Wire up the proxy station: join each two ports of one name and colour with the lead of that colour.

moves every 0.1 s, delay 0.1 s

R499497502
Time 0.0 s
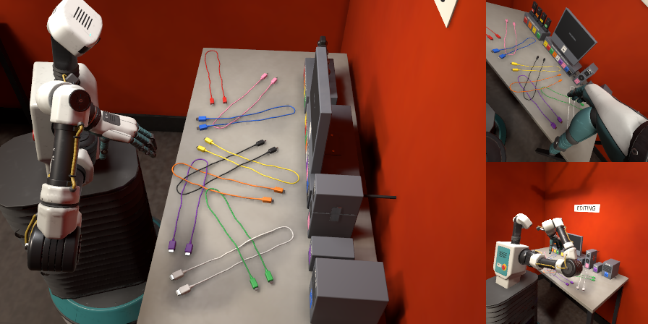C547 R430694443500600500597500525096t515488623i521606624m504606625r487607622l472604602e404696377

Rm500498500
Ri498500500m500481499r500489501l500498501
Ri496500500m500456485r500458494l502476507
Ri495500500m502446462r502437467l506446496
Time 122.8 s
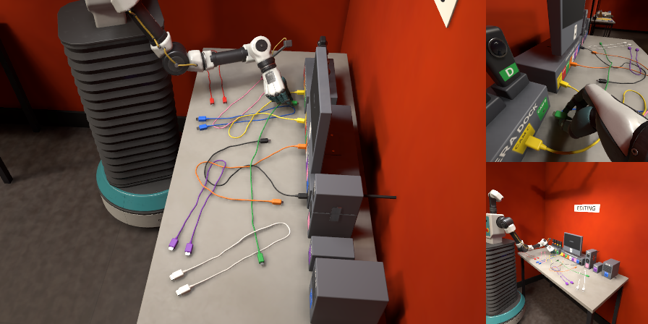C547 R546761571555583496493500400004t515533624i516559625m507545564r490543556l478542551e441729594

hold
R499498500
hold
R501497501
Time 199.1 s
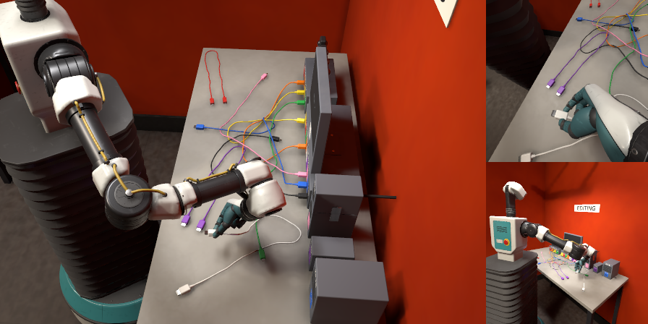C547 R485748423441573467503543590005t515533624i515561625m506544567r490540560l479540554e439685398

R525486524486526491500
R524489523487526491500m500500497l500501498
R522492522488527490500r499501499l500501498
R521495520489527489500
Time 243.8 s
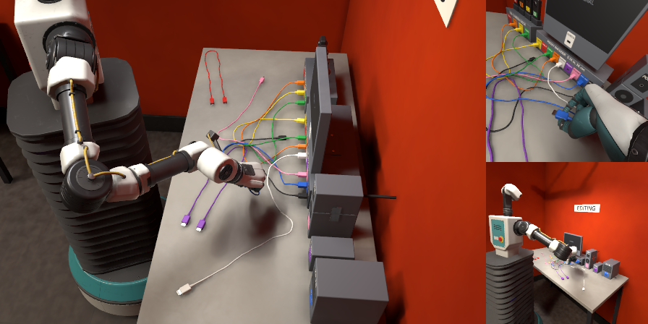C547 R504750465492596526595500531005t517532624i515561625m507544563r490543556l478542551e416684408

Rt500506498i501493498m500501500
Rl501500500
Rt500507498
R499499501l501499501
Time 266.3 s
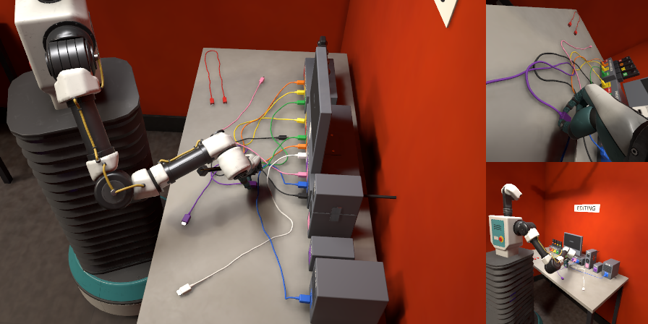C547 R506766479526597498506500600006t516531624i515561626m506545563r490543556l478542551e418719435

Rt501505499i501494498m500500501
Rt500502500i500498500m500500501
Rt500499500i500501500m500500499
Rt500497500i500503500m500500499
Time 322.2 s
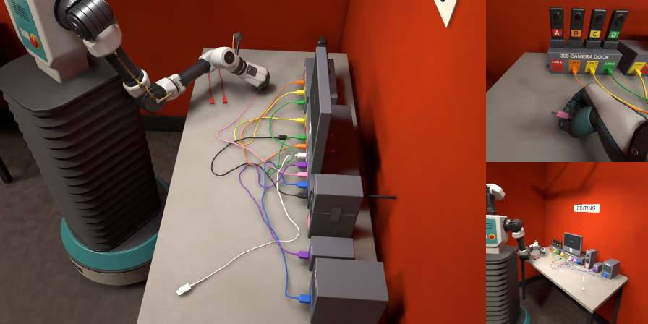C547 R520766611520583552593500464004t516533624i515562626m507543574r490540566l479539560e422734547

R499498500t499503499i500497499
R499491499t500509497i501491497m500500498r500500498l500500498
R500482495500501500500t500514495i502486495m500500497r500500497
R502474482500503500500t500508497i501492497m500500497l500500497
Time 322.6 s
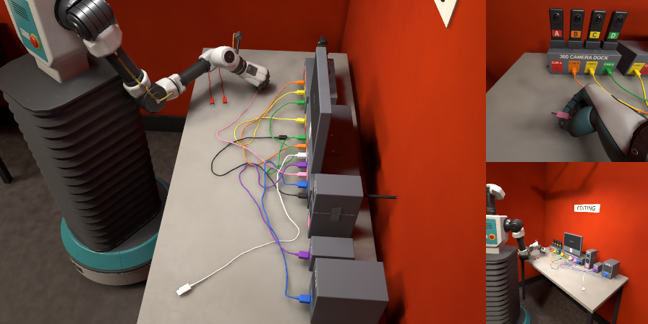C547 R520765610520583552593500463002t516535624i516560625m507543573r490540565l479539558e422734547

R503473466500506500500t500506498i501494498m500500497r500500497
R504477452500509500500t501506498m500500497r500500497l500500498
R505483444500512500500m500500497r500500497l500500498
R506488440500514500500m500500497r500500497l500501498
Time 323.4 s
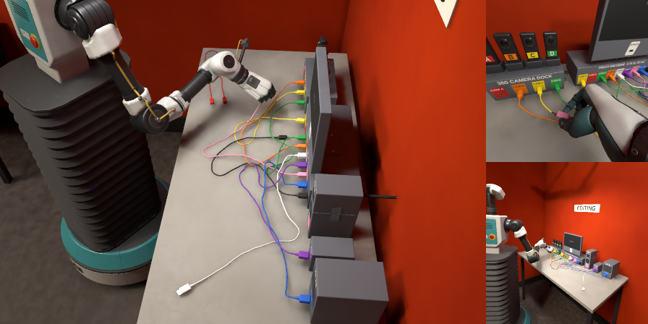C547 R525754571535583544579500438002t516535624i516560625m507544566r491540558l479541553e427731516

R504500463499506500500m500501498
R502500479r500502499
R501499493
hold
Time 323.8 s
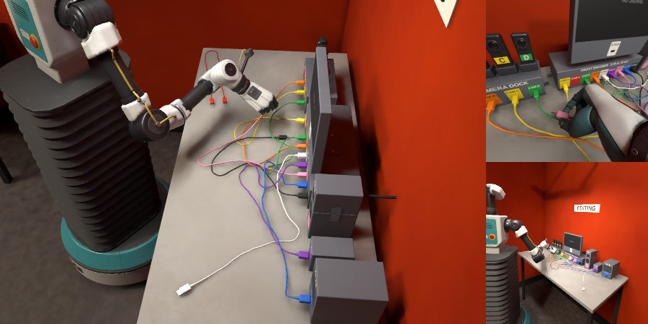C547 R526754558537583542574500433003t516535624i516560625m507545563r490542557l478541552e430725501

hold
hold
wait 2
B501500497
B505501487
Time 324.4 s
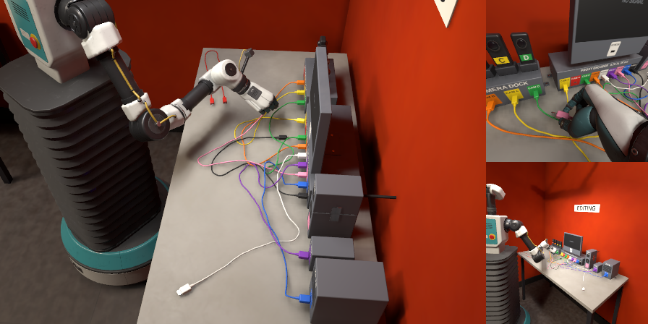C547 R527754558537583541574500433003t516535624i516560625m507545563r490542557l478541552e431724500

B511503473
B518504458
R500499503 B523505447
B526506438
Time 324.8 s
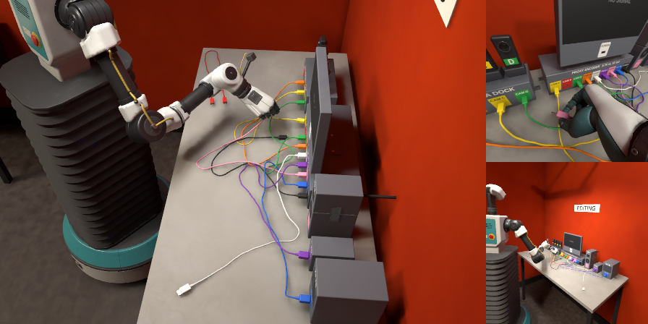C547 R528754549540583539569500428003t516535624i516560625m507545563r490542557l478541552e428724499

B528506431
B529506429
B530506429
B528505433
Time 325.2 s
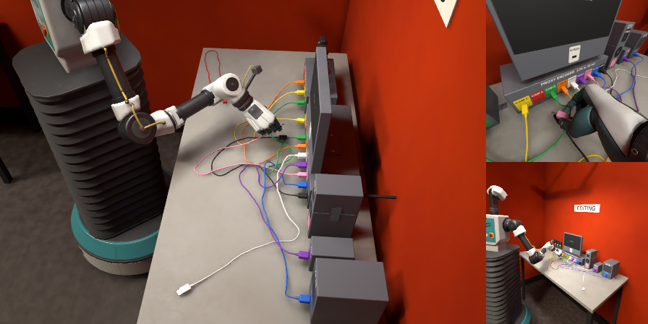C547 R529754527547583530553500415003t516535624i516560625m507545563r490542557l478541552e421724497

B524504442
B519504452
B513503466
B508502481
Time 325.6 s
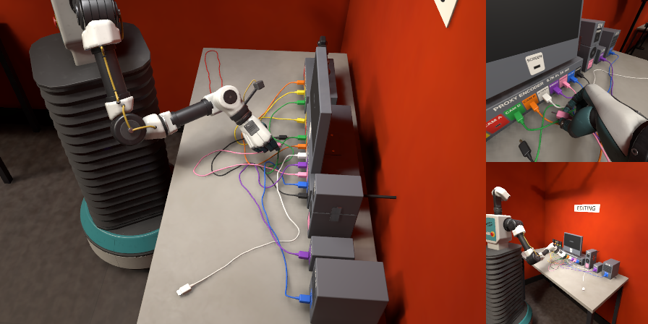C547 R527754506552583521537500407003t516534624i516560625m507545563r490542557l478541552e415724496

hold
hold
hold
hold
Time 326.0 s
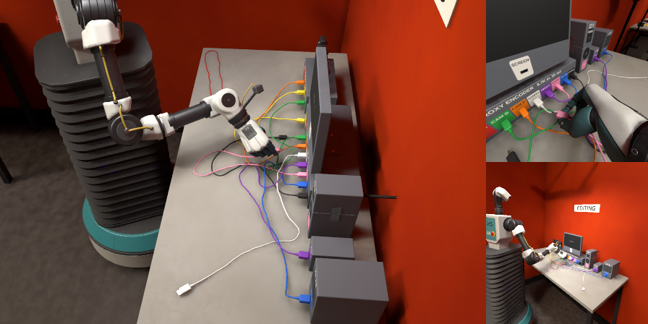C547 R525754502552583519534500406003t516534624i516560625m507545563r490542557l478541552e413724497

hold
R501497488500501500500
R501496474500503500500
R501496460500506500500
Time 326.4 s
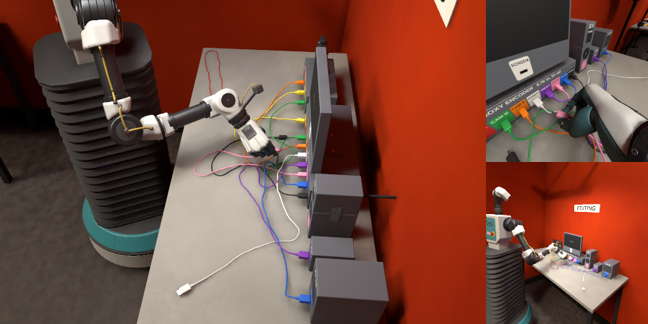C547 R526754501553583519534500406003t516534624i516560625m507545563r490542557l478541552e414723495

R501496453500508500500
R501496447500509500500
R502497446500510500500
R502501445499512500500
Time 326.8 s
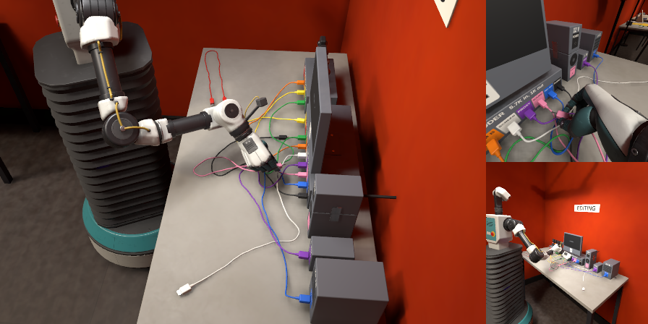C547 R526753482554583514524500403003t516534624i516560625m507545563r490542557l478541552e415711481

R502504447499512500500
R502507447500512500500t501506498
R502509449500511500500t501507498i501493498
R504510454499509500500t501509497i501491497l500500499
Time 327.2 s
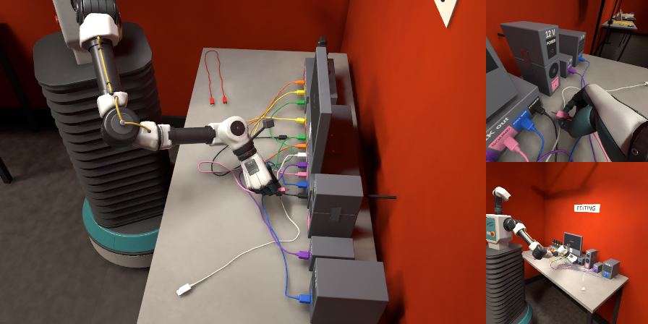C547 R527755459556583505508500400003t516534624i516560625m507545563r490542557l478541552e418703476

R508510461499507500500t501511497i501490497r500501499
R513507472499505500500t501512496i502488496
R517505482500504500500t501514495i502486495m500500499
R516503493t502515495i503484494
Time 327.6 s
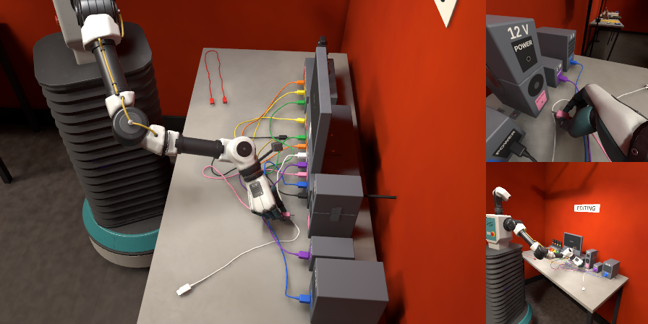C547 R530760442556583499498500400002t517535624i516560625m507545563r490543556l478541551e424707481

R512501499
R506499502t501512496i502487495
Rt500507498i501492498l500501500
Rt500505499i501494499
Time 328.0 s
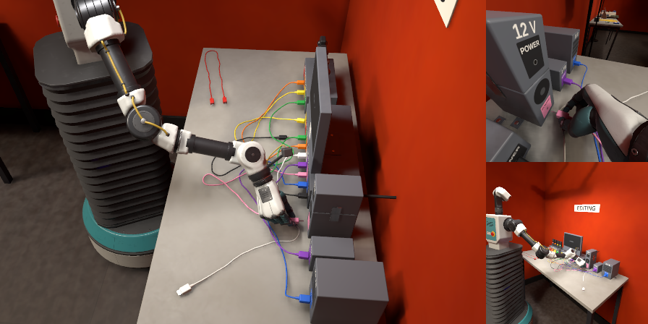C547 R536761440556583498496500400002t517535624i516560625m507545563r490543556l478541551e432710487

Ri501494498m500500501
Rl501500500
R500498500t500507498i501493498
R501498499500502500500t500508497i501492498
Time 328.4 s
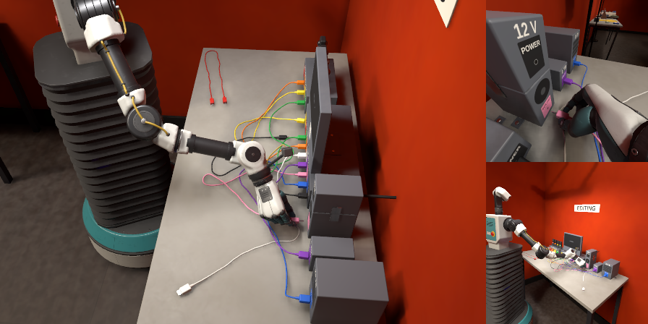C547 R536761440556583498496500400003t517534624i516560625m507545563r490543556l478542551e432710487

R502497499
R502497500500502500500t500508498m500500499
R502497500
R502498500
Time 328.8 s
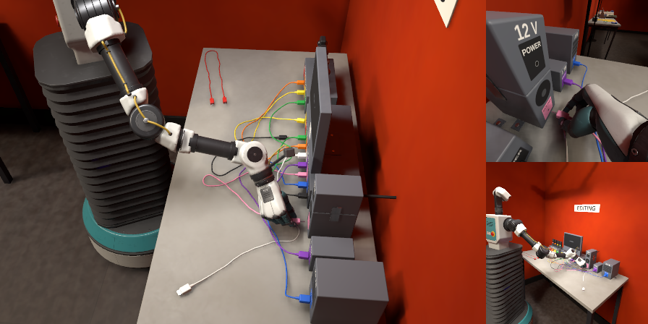C547 R537761439556583497494501400003t517535624i516560625m507545563r490543556l478542551e434710489

R502498501
R503498501
R502498501
R502498501
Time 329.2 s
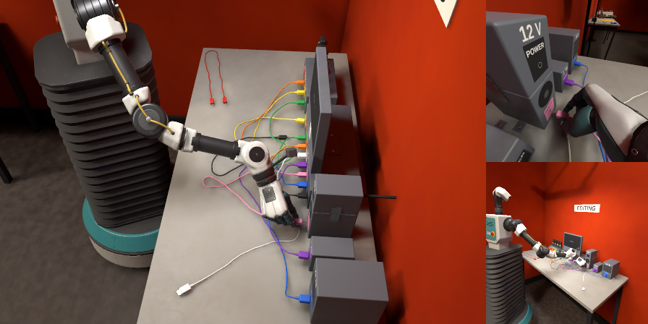C547 R538761439556583497493500400003t517535624i516560625m507545562r490543556l478542551e436710490

R502497501
R502498501
R501498501
hold
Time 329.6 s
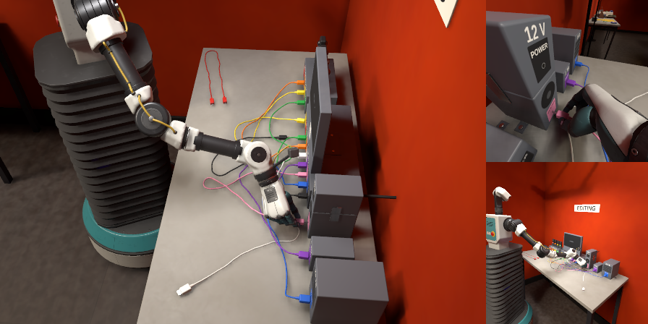C547 R539761439556583497493501400003t517535624i516560625m507545562r490543556l478542551e437710491

hold
hold
hold
hold
R500497501
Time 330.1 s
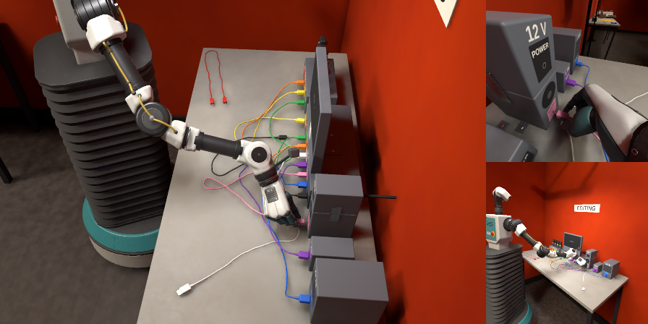C547 R540761439556583497493500400003t517535624i516560625m507545562r490543556l478542551e438710492

hold
hold
R499497501t500509497i502490497
Rt499508497i501491497
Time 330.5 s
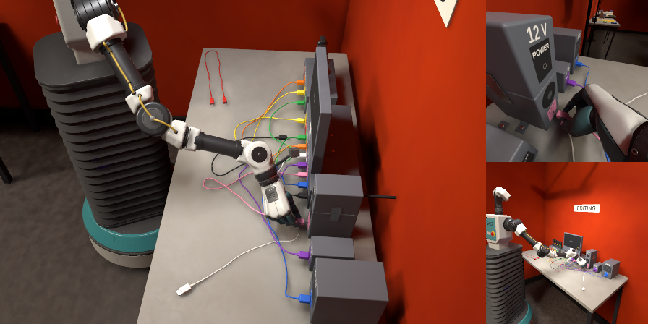C547 R540761439556583497493500400003t517535624i516560625m507545562r490543556l478542551e438710492

hold
hold
R500498502500501499500t500513496i502487495
R501498502500502499500i502486495
R503499502501503498500t501515495i503485495
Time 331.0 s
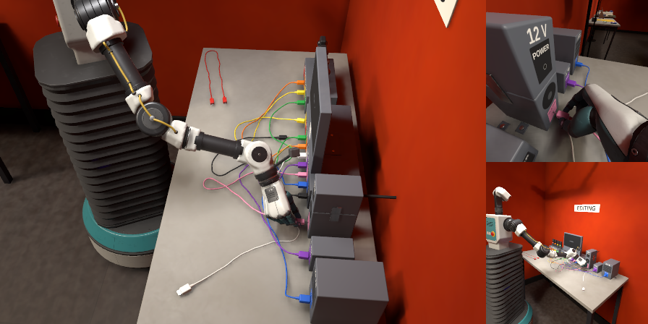C547 R540761439556583496493500400002t516535624i516560625m507545562r490543556l478542551e438710492

R504499502503503498500t501518493i503482493
R506499503503504498500t502521492i504479491
R507498504503504497500t503523490i504475489
R507498504503504497500t504526489i505473487
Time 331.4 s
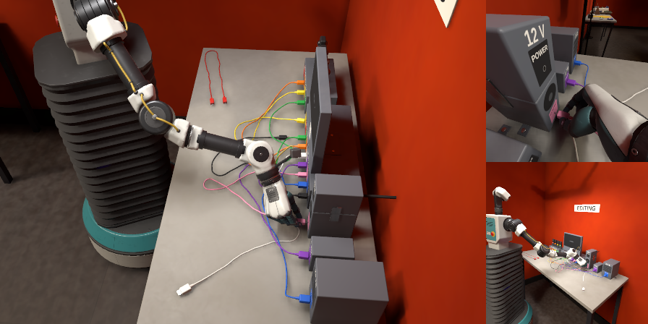C547 R541761439557582496488503401001t515536623i516560625m507545562r490543556l478542551e441710494

R507497505503504497500t504528487i504469485
R506498505t506528487
hold
R503498504501500499500t509526488
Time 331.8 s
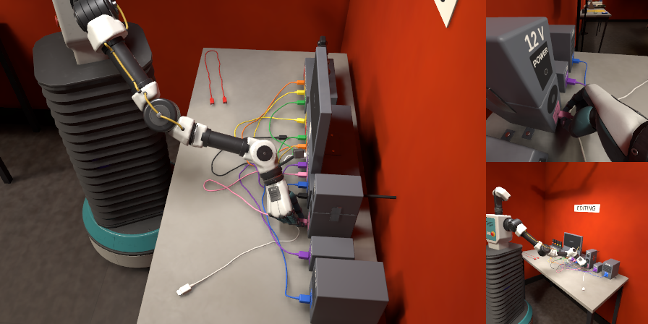C547 R543761439559580495482507402000t512538623i516561626m507545562r490543556l478542551e443710496

hold
hold
hold
R503498504
R505497504501501499500
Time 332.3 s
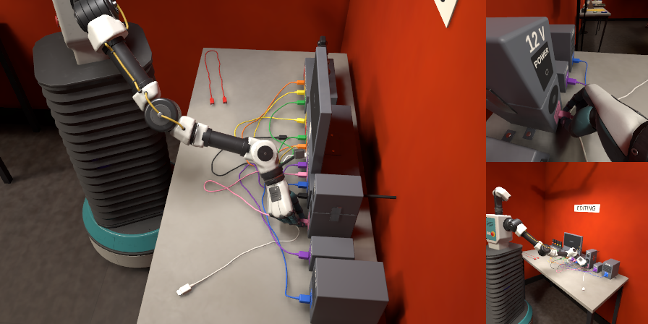C547 R543761439560580495482508402000t513538623i516561626m507545562r490543556l478542551e444710496

R506497504502501498500
hold
Rt511525488i506469484
hold
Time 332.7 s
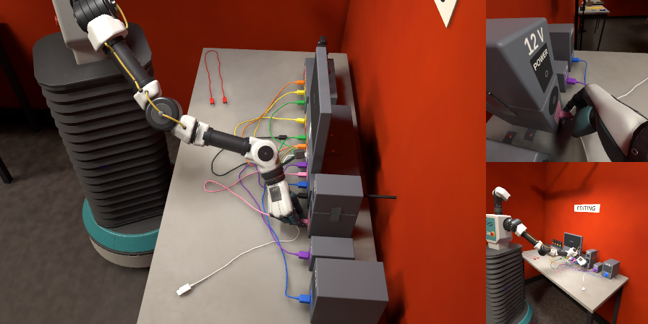C547 R543760439560580495480509402000t512538623i516561626m507545562r490543556l478542551e445709497

hold
R501497503499498500500t510522491i505473488
R498497501497495501500t504509497i502488496
R498497501496493503500t500499500i500501500
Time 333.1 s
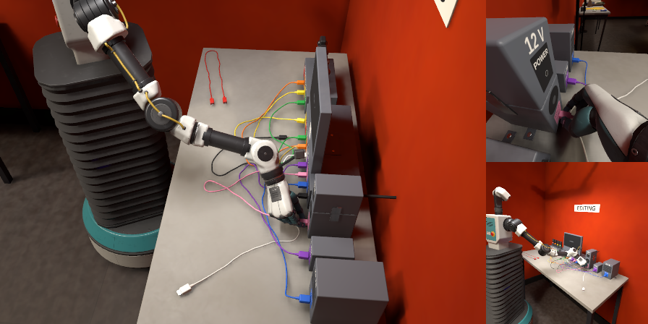C547 R543761439560580496482508402000t513538623i516562625m507545562r490543556l478542551e444709497

R499497501495492503500t499497500i499502500
R497497501495493503500t499495500i499504500
R494498501496494503500t501490501i500506500m500499504r500498503l500498503
R492499501i500505499r500499503l500499503
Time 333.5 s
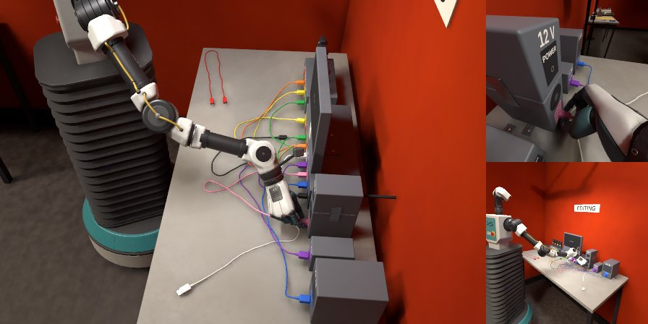C547 R543760439557582496492501400006t512534623i515566626m507545562r490543556l478542551e442710495

R490500501t502494501i500501500m500498507r500498506l501498506
R489500501i500499500m499499507r500499504l500499504
R489500502m499500506r500500504l500500503
R492499501r500500502l500500502
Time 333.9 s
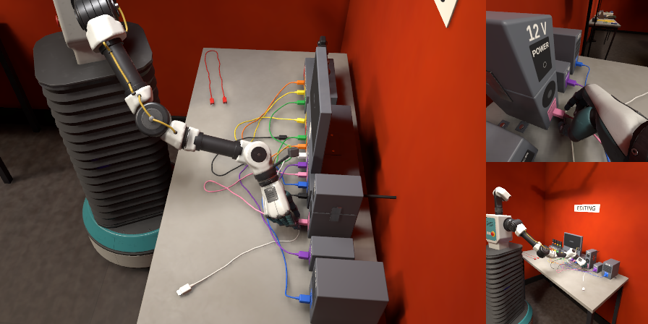C547 R539761439556583496494500400014t514526624i515569626m506542571r490541562l478540557e437710492

R494499500t501499500r500500502l501499502
Rm500501502r500500502l500500501
Rr500500502l500500501
Rr500499501
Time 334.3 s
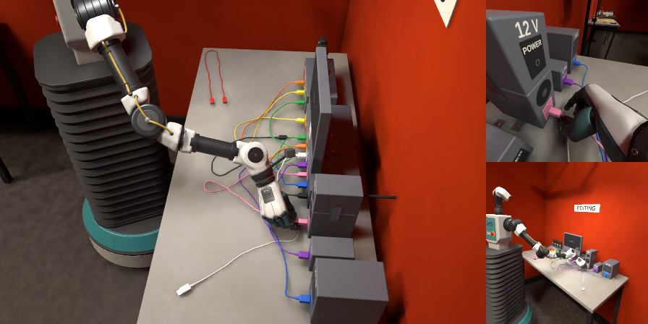C547 R537761439556583496494500400016t515525624i515569626m506543574r490541565l478539559e434710490

Rr500499501
hold
Rt500511500i501488500
hold
Rt500505500i500496499
Rt500507498i501491497m500500499r500500499
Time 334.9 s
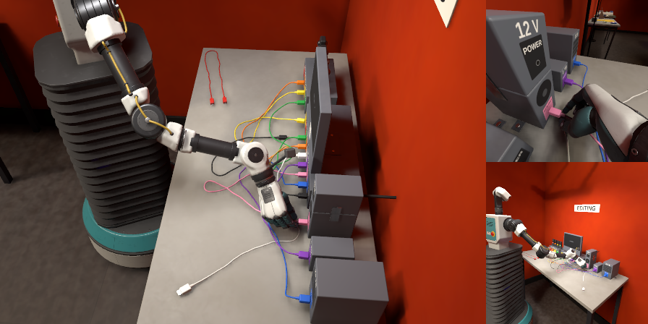C547 R537761439556583497494500400002t515534624i516559626m506544574r490540566l478539559e435710490

Rt500502500i500498500m500499500r499500500
Rt500506498i501492498m500500499r500500499l501500499
Rt502515494i503483493m500500497r500500497l501500497
Rt503524489i505474487m500500497
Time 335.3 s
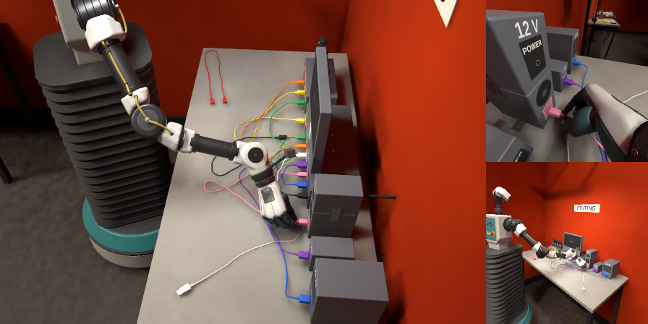C547 R537761439556583496494500400000t515538623i516556625m506544574r490540565l479539559e435710490

Rm500500497r500500497l501500497
Rm500500497r500500497l500500498
R500497501m500500497l500500498
R501497501500501499500t503523490m500500497r500500497l500500498
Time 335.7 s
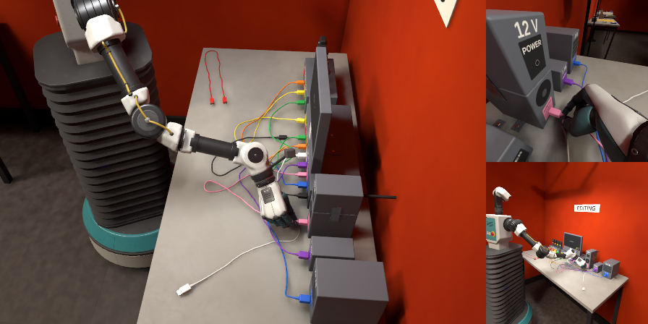C547 R537762439556583496493500400000t516539623i517555624m506544569r490540561l479539555e435710490

R503498501501502499500m500500497l500501498
R504498501502503498500m500500497r500501497l500501498
R504497502502503498500t503521491i505476489m500500497l500501498
R505495502502502498500i504477489m500500497
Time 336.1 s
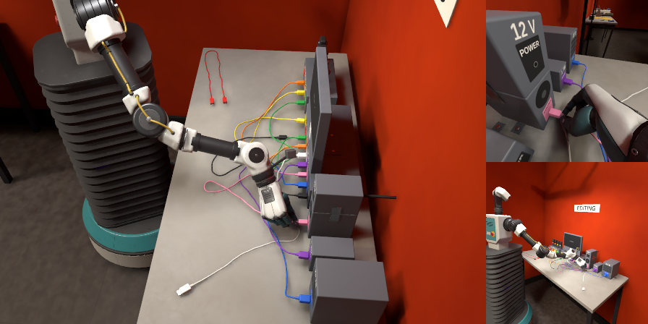C547 R537761439557582496490502401000t515540623i516555625m506544566r490540558l478540553e436711491

R505494503502502498500t503520492i504478490m500501498r500501499l500501499
R505494503501502498500t503518493i504480491m500501498l500501499
R506495503501502498500t503515494i503482492r499501499
R507495504502502497500t504513496i503484494r499501499
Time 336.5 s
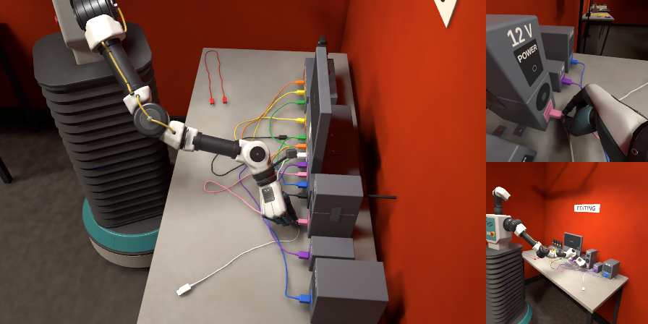C547 R538761439558581496486504401000t513540623i516555625m506545563r490541557l478542551e437710491

R509496504503503497500t504510497i502486495
R510497504t504509498i501488496r500501499
R510497504501501498500t505506499i502490497
Rt504504499i501492497r500501500
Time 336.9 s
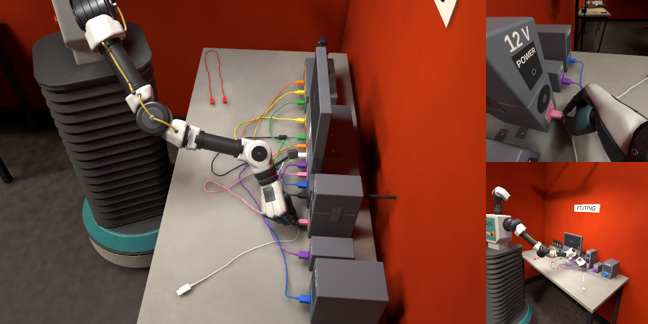C547 R539761439559580495482507402000t512541623i516556626m506545562r490542556l478542551e439710492

Rt504502500i501493498m500500501r500500501l501500501
Rt503501500i501494498m500499503r500500502l501499502
Rt503500500i501494499m500499504r500499503l501499503
Rt503499500i501495499m500500502l500500501
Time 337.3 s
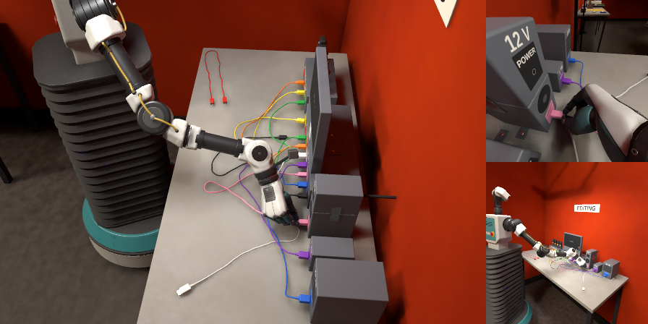C547 R539761439559580495482508402000t513540623i516557626m506544564r490542557l479541552e439710493

R505497503t502496500i500498499m500500502r500500502l501499502
R502497503t502491501i500505499m500500502r500500502l501499504
R501497503t501488501i499509499m500498505r500497504l500499503
R500496502t501490501i500509500m500498505r500498504
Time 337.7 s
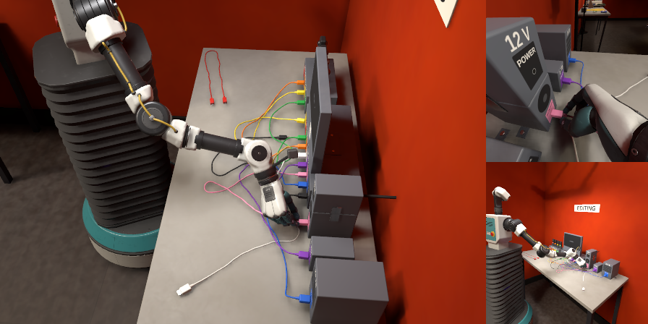C547 R539761439560580496482508402003t515534624i516560625m506544568r490542561l479540556e438710492

R499495501i499508500m500499504r500498503l500500502
R495494501i500505500r500500502
R486490502i500501500m500501502r500500502l500500502
R478485507i500499500r500501501
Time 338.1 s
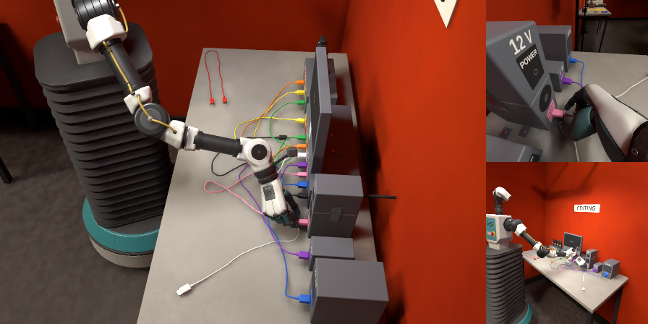C547 R538759440560580496483508402014t515526624i515570625m507543573r490539565l479540558e436710490

R475482522500499500500i500498500r500501501
R477482539500497501500
R484485554499496501500l501499501
R492490562499496501500
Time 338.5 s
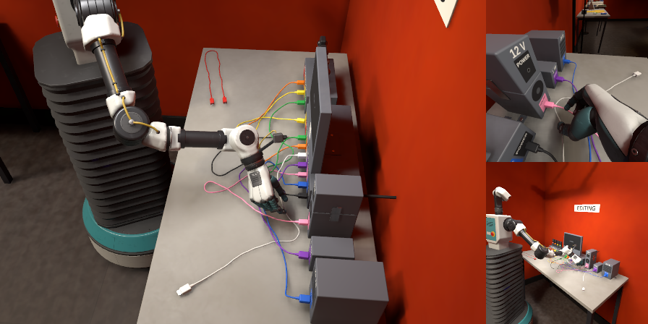C547 R529753450560580497485507401014t515526625i515568625m507543574r490540566l478540559e424706480

R497493565499495501500
R499494565499495501500
R498495564499495501500
R498496564499494501500
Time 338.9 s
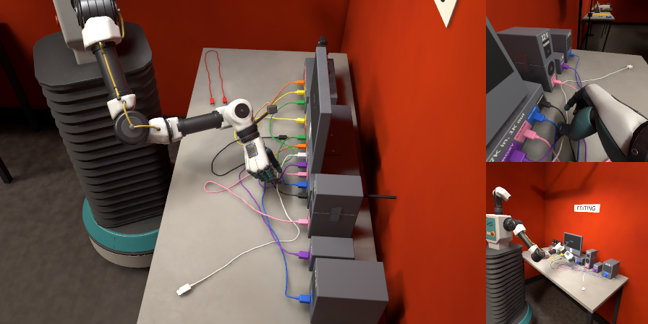C547 R528751476559580499491505401014t515526625i515568625m507543574r490540566l479539560e421715487

R498498564498494501500
R498500565498494501500
R498502565498495501500
R497502563499495501500
